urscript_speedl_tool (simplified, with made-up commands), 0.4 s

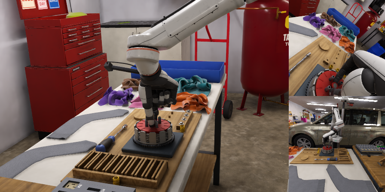R 13 400 998, 0 100 1, 32 -1 95, 5, tips 21 49 176, 23 85 178, 9 64 89, -14 60 80, -31 59 73. Base. Camera 506, -1 30 95, 100 4 0

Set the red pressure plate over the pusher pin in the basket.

speedl(in_tool([0.000, 0.000, 0.000, 0.00, 0.00, 0.00]), a=5)
rq_move(235)
set_thumb([-0.004, -0.040, 0.011])
set_index([-0.007, 0.040, 0.011])
set_middle([0.000, 0.000, 0.000])
set_ring([0.000, 0.000, 0.000])
set_little([0.000, 0.000, 0.000])
set_base([0.000, 0.000, 0.000])
